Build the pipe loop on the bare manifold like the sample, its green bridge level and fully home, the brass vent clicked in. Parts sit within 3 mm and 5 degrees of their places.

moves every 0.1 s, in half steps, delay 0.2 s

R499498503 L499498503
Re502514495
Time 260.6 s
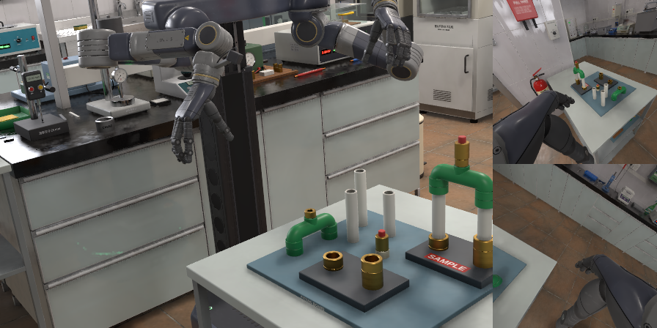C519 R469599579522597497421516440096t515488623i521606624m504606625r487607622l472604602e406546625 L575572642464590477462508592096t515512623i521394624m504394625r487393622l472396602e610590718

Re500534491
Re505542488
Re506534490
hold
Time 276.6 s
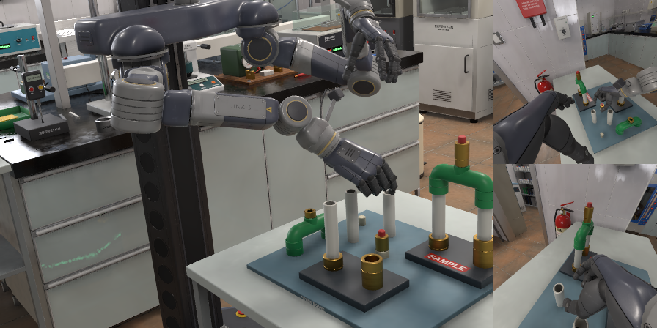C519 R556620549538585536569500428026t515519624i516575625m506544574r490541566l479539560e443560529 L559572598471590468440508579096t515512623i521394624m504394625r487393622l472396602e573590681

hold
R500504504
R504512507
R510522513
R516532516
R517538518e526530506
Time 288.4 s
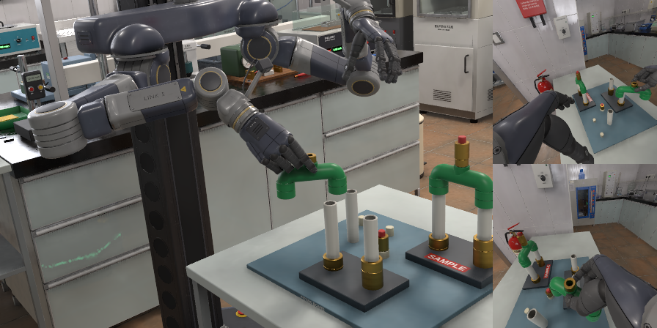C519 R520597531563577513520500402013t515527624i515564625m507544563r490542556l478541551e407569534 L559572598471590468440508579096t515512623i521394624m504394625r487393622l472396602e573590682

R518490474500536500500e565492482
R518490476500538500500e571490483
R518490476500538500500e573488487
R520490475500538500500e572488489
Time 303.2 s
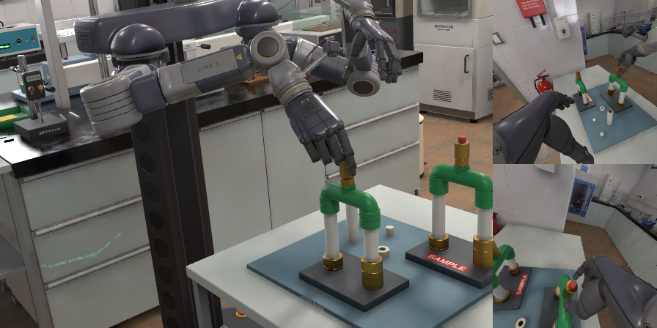C519 R533588509533594505524497403026t515518624i515575625m507544572r490541562l478539557e432557529 L559572598471590468440508579096t515512623i521394624m504394625r487393622l472396602e573590682

R508470493472504507500m500500501r500500502l500500502e525466504
R512482493467506507500e528470505
R513486490465506508500r499500502
R513488490465506508500
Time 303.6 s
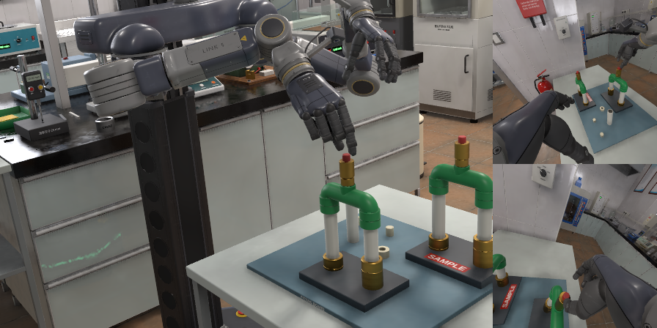C519 R535581507529595486522479405026t515518624i515575625m506543574r490541564l479539559e436549529 L559572598471590468440508579096t515512623i521394624m504394625r487393622l472396602e573590682

R513492490465506508500
R513494490465506508500
R513498490464506506500e539488508
R509500492467506507500
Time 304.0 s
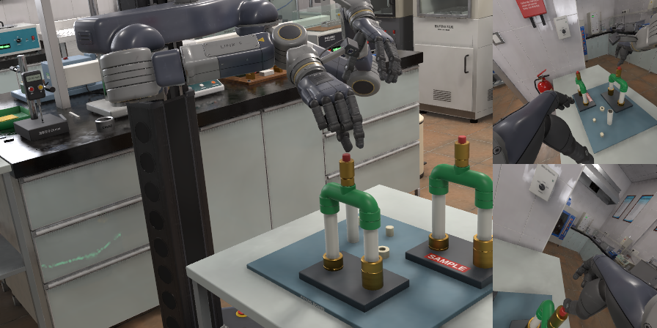C519 R538579503521589461520457412026t515518624i515575625m506543574r490541566l478539560e444546531 L559572598471590468440508579096t515512623i521394624m504394625r487393622l472396602e573590682

R508500493472504507500
R506500494480504505500
R503500496488502502500
hold
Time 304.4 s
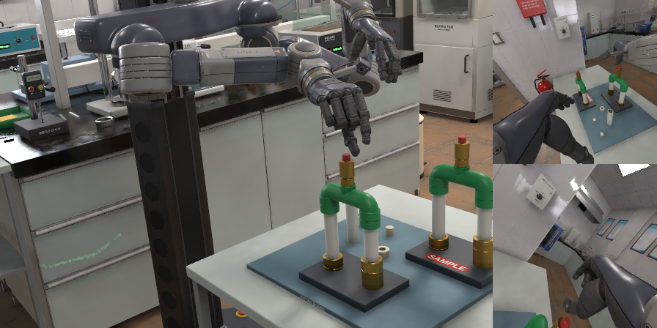C519 R540579501516580442519440422026t515518624i515575625m506543574r490541566l478539560e450544532 L559572598471590468440508579096t515512623i521394624m504394625r487393622l472396602e573590682

hold
R499498503
Rt509505501i500508500m500500503
Rt537523495i500530496m499506525r500499512l500500502
Rt552544481i505550486m497544550r498515542l498504524
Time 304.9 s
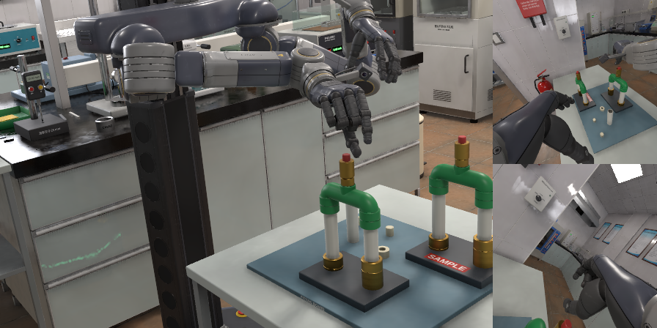C519 R540579500515579440519438424026t515518624i515575625m506543574r490541566l478539560e451545532 L559572598471590468440508579096t515512623i521394624m504394625r487393622l472396602e573590682

Rt543561463i510555475m498596533r494563552l490533544
Rt508565455i508535480m499602502r493598524l485571532
Rt489546465i507516488m501569478r494589491l484578502
Ri503507493r498548477l487551483
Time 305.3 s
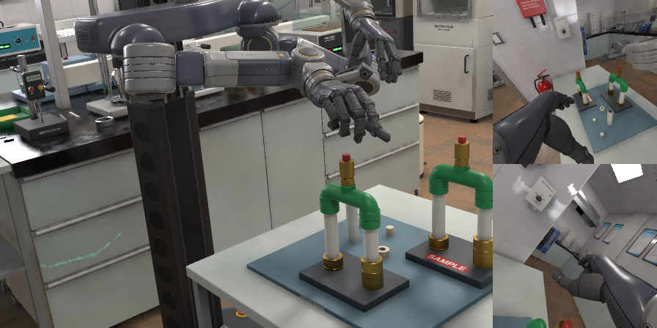C519 R540579500515579440519438424036t572568600i522631609m503609626r486574619l478554596e451545532 L559572598471590468440508579096t515512623i521394624m504394625r487393622l472396602e573590682

Rt492507496i502505494m501506493
R498500501t496502500r500504496l498506494
R498508501m500501499r500502498
R498520501t498501500
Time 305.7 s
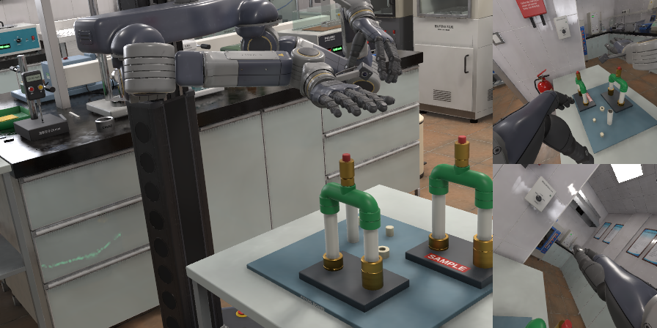C519 R540579500515579440519438424029t557603575i526642598m504653603r482643599l461621587e451545532 L559572598471590468440508579096t515512623i521394624m504394625r487393622l472396602e573590682

R498544501r500501499e511520499
R500566500r500501498e512528498
R500578500t501500499e514542497
R498580501r500501498e514548497
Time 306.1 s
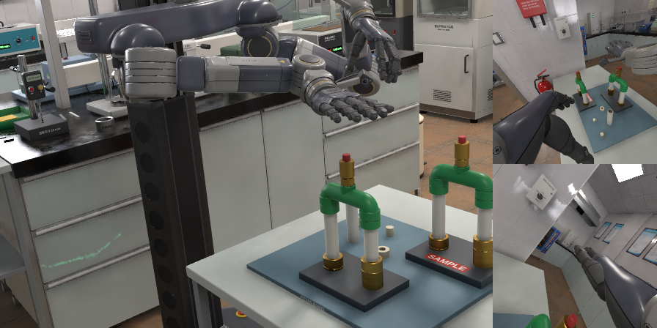C519 R540586500515579440519438424030t556604575i526643597m504654602r482646597l460623585e452549532 L559572598471590468440508579096t515512623i521394624m504394625r487393622l472396602e573590682

R498568501r500501498e513538499
R500550500t499500500
R500536500t499500500
R500528500
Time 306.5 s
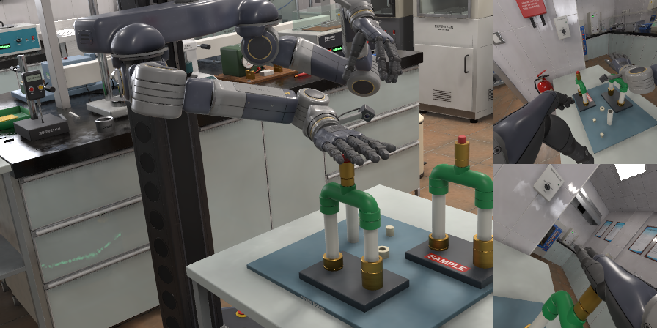C519 R540602500515579440519438424030t556604574i526643597m504654602r482643600l460623585e454557531 L559572598471590468440508579096t515512623i521394624m504394625r487393622l472396602e573590682

R501536497r500503497
R502544495
R502550495r500503497
R501554493r500502497
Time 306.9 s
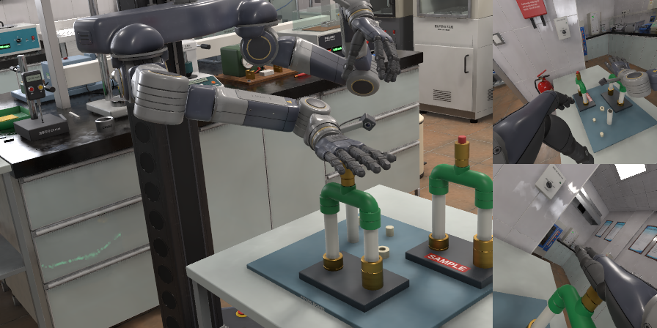C519 R541604500515579440519439423029t555604574i526643597m504654602r482644599l460623585e455559531 L559572599471590468440509579096t515512623i521394624m504394625r487393622l472396602e573590682

R500560491
R499562489496502500500e514524504
R499564489r500501498
R500564488r500502497
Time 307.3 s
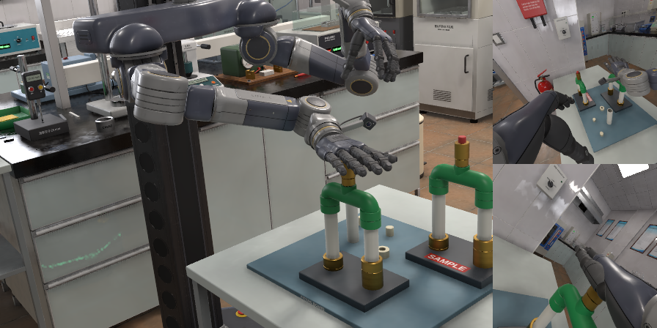C519 R541604500515580442519440423029t555604574i526643597m504654602r482644599l460623585e455559531 L559571600471590468440509579096t515512623i521394624m504394625r487393622l472396602e572590682

Rr500502497
Rr500502497
hold
R498556488
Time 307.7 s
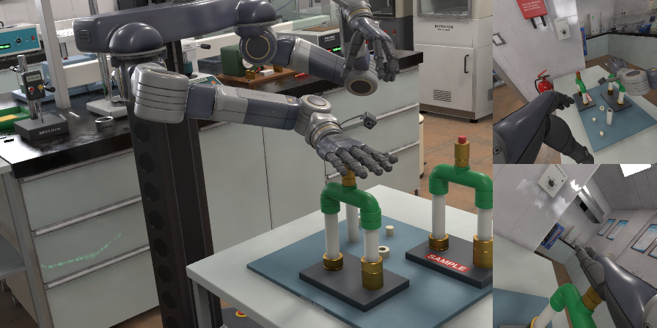C519 R541604501515580442520441422029t555604574i526643597m504654602r483642601l460623585e455558531 L559571600471590468440509579096t515512623i521394624m504394625r487393622l472396602e572590682

R497548490
R497530490
R494508494
R493480495e498484501
R495452498e497468502
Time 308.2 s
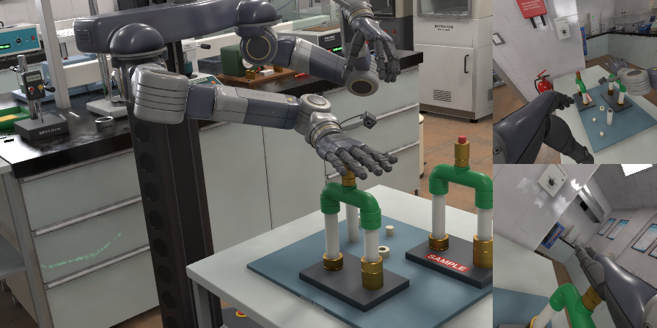C519 R541604500514581443520441422029t555604574i526643597m504654602r483642601l460623585e455558531 L559572599471590468440508579096t515512623i521394624m504394625r487393622l472396602e573590682

R495422503e491464500
R492408507e490456503
R494418506e491456505
R497436504
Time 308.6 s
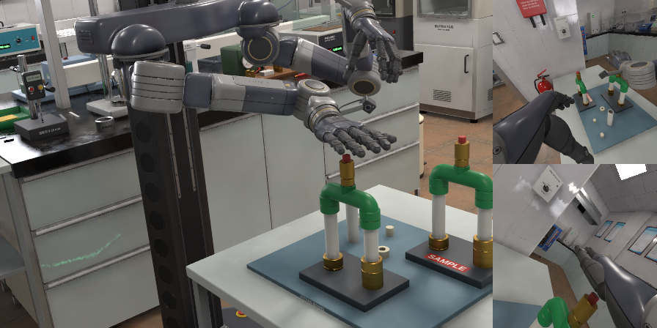C519 R540590500515579440519438424029t555604574i526643597m504654602r483642601l460623585e453550531 L559572598471590468440508579096t515512623i521394624m504394625r487393622l472396602e573589682

R500454500
R499472498
R498486501
hold
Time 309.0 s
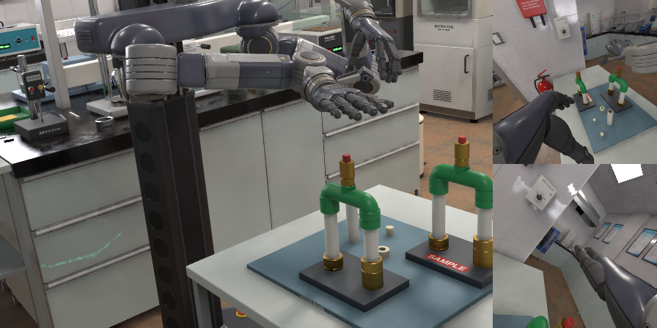C519 R540579500515579440519438424029t555604574i526643597m504654602r483642601l460623585e451545532 L559572598471590468440508579096t515512623i521394624m504394625r487393622l472396602e573590682

hold
L498500501
hold
R492498507
R484496516
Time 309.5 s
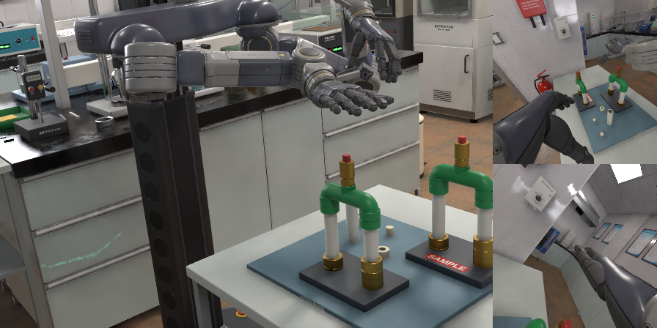C519 R540579500515579440519438424029t555604574i526643597m504654602r483642601l460623585e451544532 L559572598471590468440508579096t515512623i521394624m504394625r487393622l472396602e573590682

R468494529e483490498
R454492544e474484499
R438490558e467502494
R430490567e465516490
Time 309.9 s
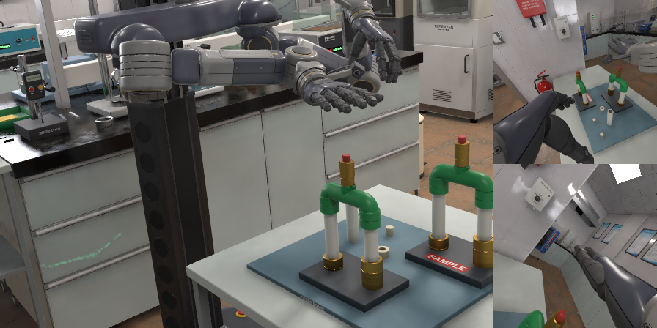C519 R534578506515578440519438424029t555604574i526643597m504654602r483642601l460623585e447542532 L559572598471590468440508579096t515512623i521394624m504394625r487393622l472396602e573590682

R432490563e473518492
R442492556e481514495
R459494541
R474496526
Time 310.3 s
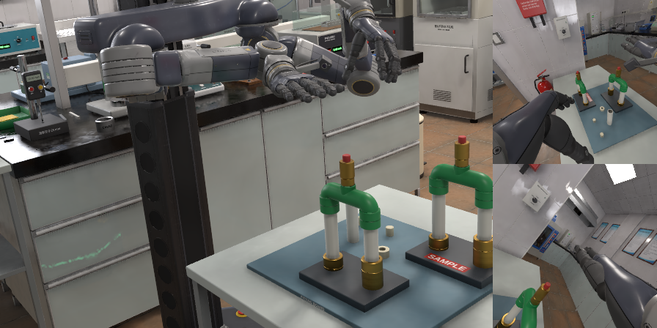C519 R520575520515578440519438424029t555604574i526643597m504654602r483642601l460623585e441545530 L559572598471590468440508579096t515512623i521394624m504394625r487393622l472396602e573590682

R486498512
hold
hold
hold
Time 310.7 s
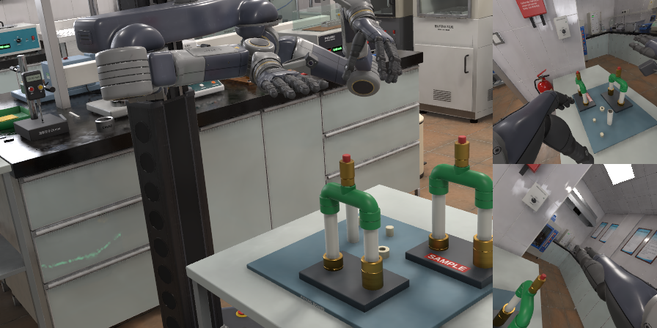C519 R517575523515578440519438424029t555604574i526643597m504654602r483642601l460623585e440545530 L559572598471590468440508579096t515512623i521394624m504394625r487393622l472396602e573590682

hold
hold
hold
hold
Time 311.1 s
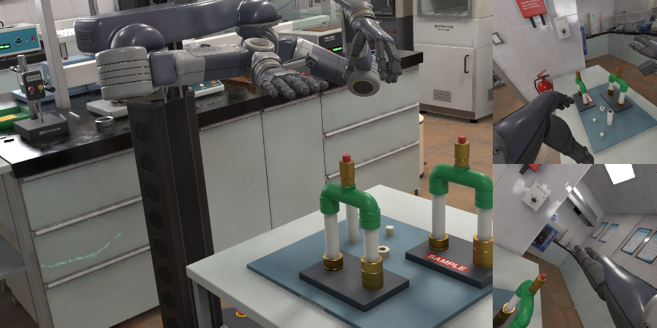C519 R517575523515578440519438424029t555604574i526643597m504654602r483642601l460623585e440545530 L559572598471590468440508579096t515512623i521394624m504394625r487393622l472396602e573590682

hold
hold
hold
hold
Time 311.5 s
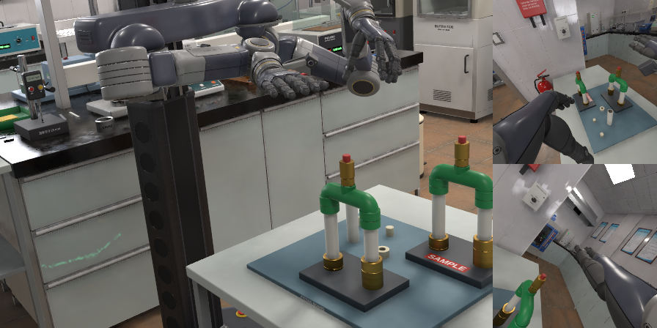C519 R517575523515579440519438424029t555604574i526643597m504654602r483642601l460623585e440545530 L559572598471590468440508579096t515512623i521394624m504394625r487393622l472396602e573590682

done
